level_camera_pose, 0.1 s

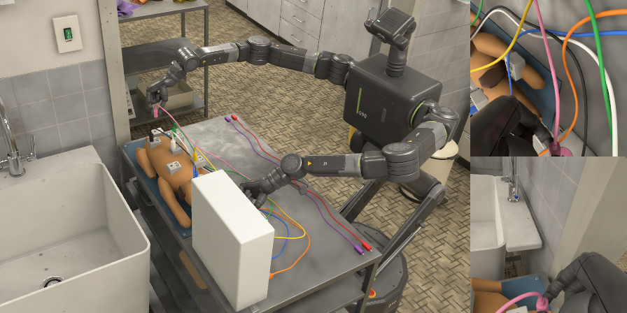R -254 992 1579, -3 91 -42, -99 3 12, 0, tips 15 37 124, 16 59 125, 7 45 63, -10 43 56, -22 41 51. L 62 1067 1114, -49 48 -73, 62 -39 -68, 1, tips 15 -36 124, 16 -58 125, 7 -45 62, -10 -42 56, -22 -42 51. Base. Camera 1141, 2 60 80, 100 -4 0
R436748645497591458401503512000t500500500i500500500m500500500r500500500l500500500 L515767529451548427562461432001t500500500i500500500m500500500r500500500l500500500 B500500500

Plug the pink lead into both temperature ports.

R436753642497585447401506516000t505531485i505470484m500499500r500499500l501499501 L512771525443549434552458425000t504469485i506530484m500501501
